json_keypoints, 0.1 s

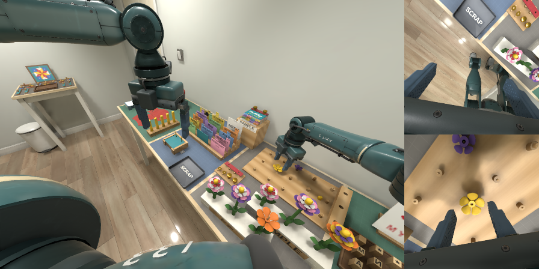R 614 -174 66, -1 0 -100, -88 -48 1, 52. L 353 222 341, 0 0 -100, 0 -100 0, 110. Base. Camera 110 29 550, 74 27 -62, 34 -94 0
{"right": {"points": [615.8, -174.4, 186.3, 645.9, -157.1, 65.9, 582.7, -191.3, 66.6]}, "left": {"points": [352.9, 222.1, 460.5, 353.1, 157.1, 340.5, 352.8, 287.1, 340.5]}, "base": [0.0, 0.0, 0.000]}

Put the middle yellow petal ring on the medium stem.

{"right": {"points": [614.5, -173.7, 176.3, 644.9, -157.4, 55.9, 581.7, -191.6, 56.7]}, "left": {"points": [352.8, 222.1, 460.3, 353.1, 157.1, 340.3, 352.8, 287.1, 340.3]}, "base": [0.0, 0.2, 0.000]}
